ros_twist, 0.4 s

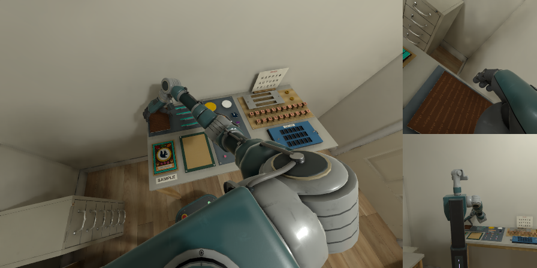R 627 -32 42, -1 2 -100, 25 97 1, 96, tips 15 -20 118, 21 115 119, 4 115 120, -13 116 117, -27 109 99. Base. Head -28 60. Camera 113 -33 666, 43 -23 -87, -46 -89 0

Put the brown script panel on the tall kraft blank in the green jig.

twist: {linear: {x: 0.021, y: 0.015, z: -0.037}, angular: {x: 0.00, y: -0.01, z: 0.00}}
gripper: {position: 0.096}
thumb: {thumb_x: 0.000, thumb_y: 0.003, thumb_z: 0.000}
index: {index_x: 0.000, index_y: -0.001, index_z: -0.002}
middle: {middle_x: 0.000, middle_y: -0.003, middle_z: -0.001}
ring: {ring_x: 0.000, ring_y: 0.000, ring_z: 0.000}
little: {little_x: 0.000, little_y: 0.000, little_z: 0.000}
cmd_vel: {linear: {x: 0.000, y: 0.000}, angular: {z: 0.000}}
head: {pan: 0.00, tilt: 0.00}
